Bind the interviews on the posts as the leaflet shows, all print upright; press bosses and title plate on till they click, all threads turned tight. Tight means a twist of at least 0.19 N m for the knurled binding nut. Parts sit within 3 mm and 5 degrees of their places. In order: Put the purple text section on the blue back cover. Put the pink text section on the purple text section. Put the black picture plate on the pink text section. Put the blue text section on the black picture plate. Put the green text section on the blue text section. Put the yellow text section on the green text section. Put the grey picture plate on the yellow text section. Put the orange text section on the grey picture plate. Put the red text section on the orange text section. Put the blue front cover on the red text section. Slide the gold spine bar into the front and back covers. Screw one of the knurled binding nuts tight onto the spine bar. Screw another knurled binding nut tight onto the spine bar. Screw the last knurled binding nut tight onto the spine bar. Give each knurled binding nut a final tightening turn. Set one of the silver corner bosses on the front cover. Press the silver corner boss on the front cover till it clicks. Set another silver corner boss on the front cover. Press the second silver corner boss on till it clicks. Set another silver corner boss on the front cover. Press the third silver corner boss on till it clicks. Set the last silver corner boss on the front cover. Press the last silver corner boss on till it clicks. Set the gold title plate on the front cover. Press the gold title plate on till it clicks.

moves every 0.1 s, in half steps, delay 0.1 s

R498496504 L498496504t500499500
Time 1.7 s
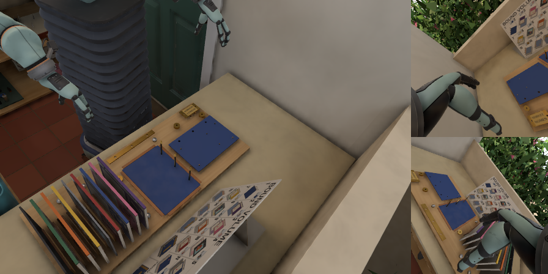C551 R428648385500600500587500452081t513490603i518589604m503590605e354554406 L519628453500600500412500548081t513510603i518411604m503411605e503606536

R500488504t500506501i500494501m500494500 L498488504t500494501i500506501m500506500e505490498
R500472504t500511501i500489501m500488500 L499474502t500489501i500511501m500512500e514474498
R498472504t500511501i500488501m500488500e529450504 L501474503t500485501i500512501m500512500e514472498
Rt500512500i500489500m500488500e504484505 Lt500487500i500511500m500512500
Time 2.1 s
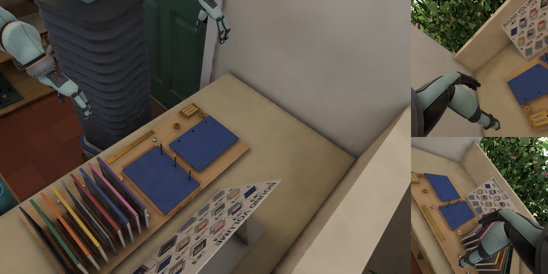C551 R428644385500600500587500452072t513497605i518581606m503582605e359547406 L519624452500600500412500548071t513503604i518419606m503418605e505604535

Rt500511500i500489500m500488500 Lt500489500i500511500m500512500
Rt500512500i500489500m500488500 Lt500495500i500510500m500511500
Rt500513500i500489500m500488500 Lt500494500i500504500m500505500
Rt500511500i500488500m500488500 Lt500499500i500499500m500500499
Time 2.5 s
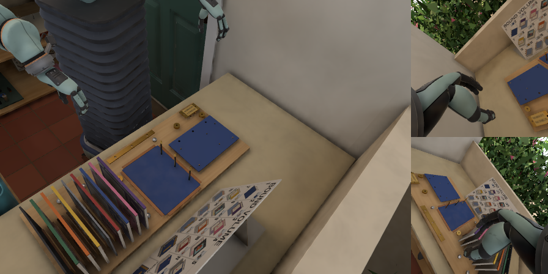C551 R428644385500600500587500451045t513510605i518567606m503568605e360545407 L519624452500600500412500548047t513491605i518432606m504432605e505602535

R498494504t500510500i500487500m500488500 L500496504t501485498i500508499m500504499
R498492508t500510500i500488500m500488500 L501494507t500499500i500503500m500502500
R498492508t500510500i500493500m500494500 L500494509t500489499i500508499m500505500
Rt500504500i500495500m500495500 Lt499504500i500498500m500500501
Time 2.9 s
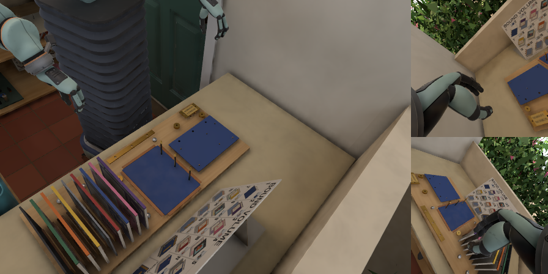C551 R428643386500600500587500451019t513522605i518553606m503553606e360544407 L519623453500600500413500548036t513483604i518436605m504434605e505602536

Rt500504500
Rt500505498i500495498m500497499
Rt500503500i500500499m500499500
Ri500501500 B500495497
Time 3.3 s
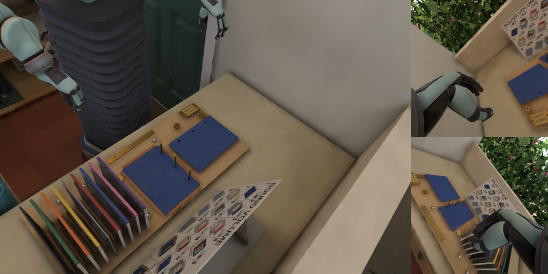C551 R428643386500600500587500451008t513528604i518548605m503550605e360544407 L519623453500600500412500548039t512486604i518435605m504435606e505602536

B501483490
B502469482
B502459476
B502453472
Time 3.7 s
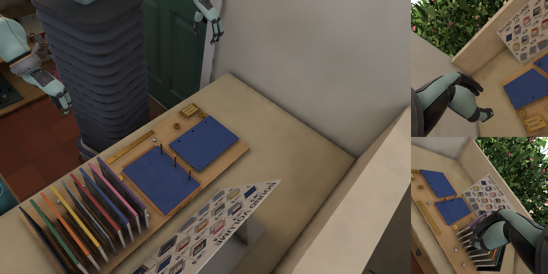C551 R419642379499600499585500448009t513529605i518550606m503550606e353544402 L513623443499600500414500552039t512486604i518435605m504435606e503602526

L490498489 B503453472
B503458476
B502469482
B500484490
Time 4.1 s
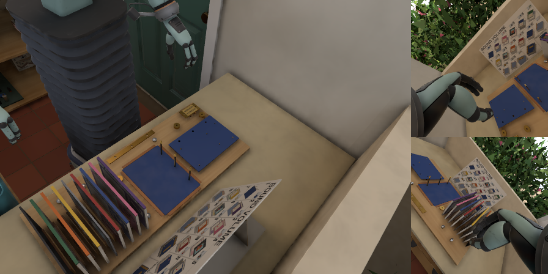C551 R397645357501600501581500441009t513529605i518550606m503550606e335544389 L494624413501600501419500558039t512486604i518435605m504435606e493602501

hold
hold
hold
hold
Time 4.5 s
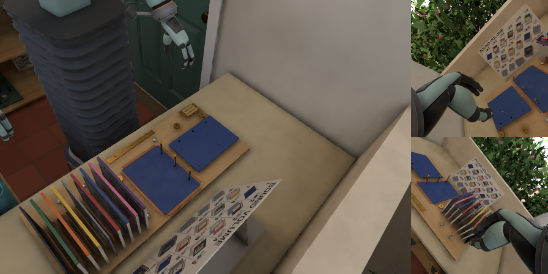C551 R396642359500600500581500441009t513529605i518550606m503550606e330543387 L495623415500600500419500559039t512486604i518435605m504435606e492603498

R490504488
hold
hold
hold
